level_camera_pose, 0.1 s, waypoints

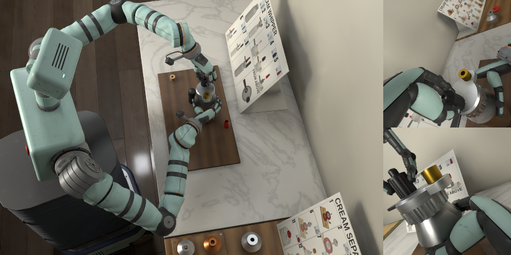R 16 1335 848, -7 24 97, 100 0 8, 74, tips 12 -3 104, 18 82 105, 4 83 106. L 14 1235 867, 0 100 -1, -89 1 46, 18, tips 12 -24 104, 20 -55 106, 6 -54 105. Base. Camera 1469, -2 88 48, 100 3 0
R504834462493524597600500508074t500500500i500500500m500500500 L503809467500600499411501546018t500500500i500500500m500500500 B500500500

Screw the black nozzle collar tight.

R504834462494523597600500506060t502541497i499471500m500486499 L503809467499600499484501599003t503480493i498513496m500509496 B500499500
